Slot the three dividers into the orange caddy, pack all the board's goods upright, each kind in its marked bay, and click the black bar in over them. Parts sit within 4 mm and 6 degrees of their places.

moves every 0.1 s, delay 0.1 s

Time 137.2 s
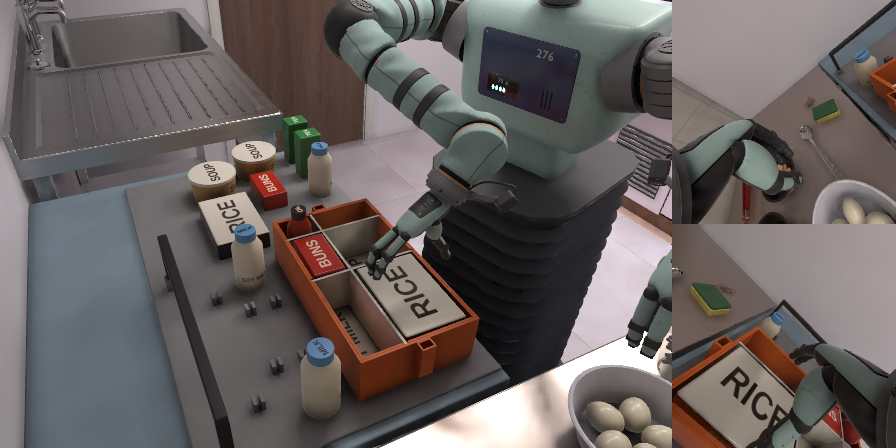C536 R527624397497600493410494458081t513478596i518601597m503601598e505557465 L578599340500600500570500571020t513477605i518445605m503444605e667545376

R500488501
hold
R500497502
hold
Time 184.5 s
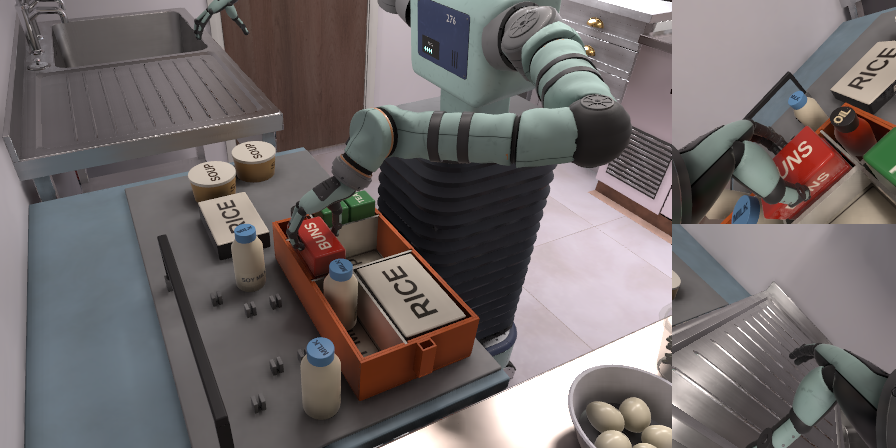C536 R424600596500600499406500466081t513478596i518601597m503601598e503544651 L491629419498600504590500543050t512493604i518430605m503430605e584575405

L501502500
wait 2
L502503500t501485499i500509499m500506499
Lt500495500i500503500m500502500
Lt500501500i500499500m500499500
L501502500t500501500i500499500m500499500
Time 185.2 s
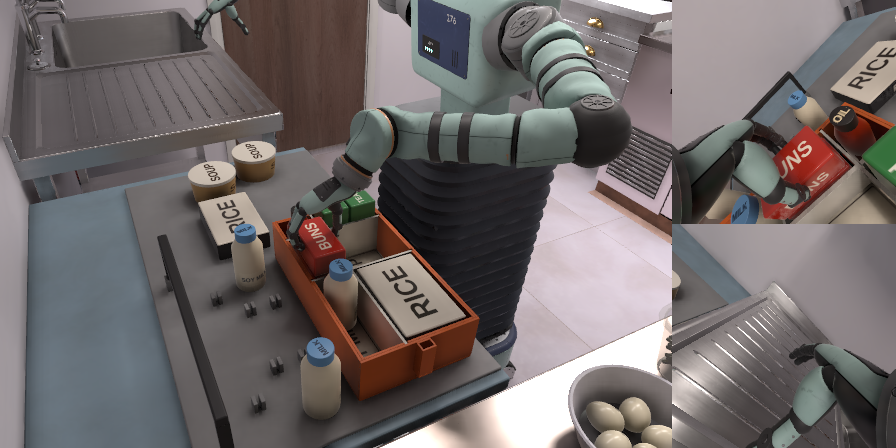C536 R424600596500600499406500466081t513478596i518601597m503601598e503544651 L491630419498600504590500543052t512494604i518429605m503429605e584575405

L501500500t500502500i500498500m500498500
L502498500t500502500i500498500m500498500
L502496501t500505500i500494500m500495500
L501493501m500495500
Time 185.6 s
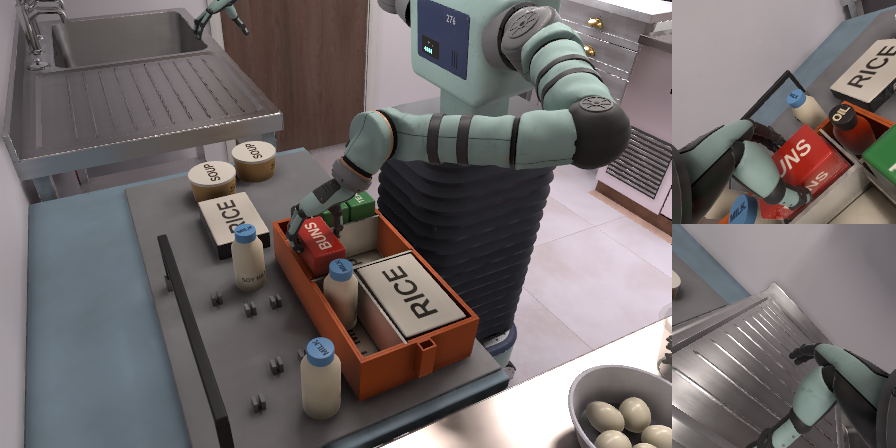C536 R424600596500600500406500466081t513478596i518601597m503601598e503544651 L491630419499600504590499543057t512496604i518427605m503427605e584575405

L501488500
L501484500t501501500
L501483500
L501484500
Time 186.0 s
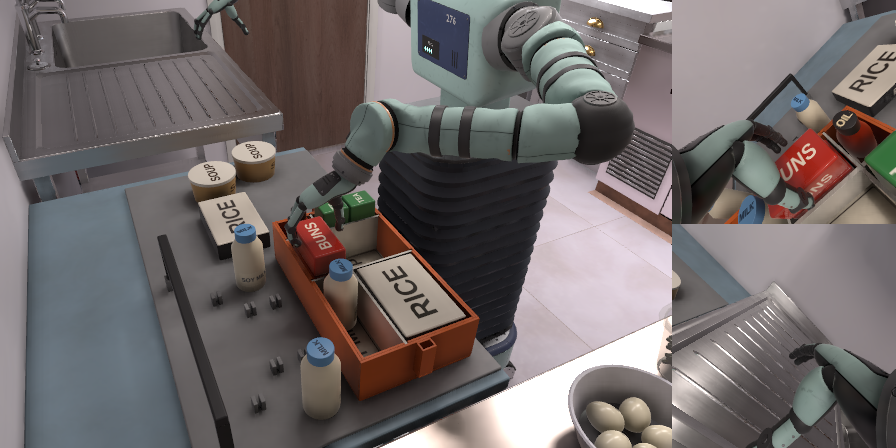C536 R424600596500600499406500466081t513478596i518601597m503601598e503544651 L491625419499600504590499543065t513500604i518422605m503423605e584572405

L501488500
L501492500
hold
L501498500
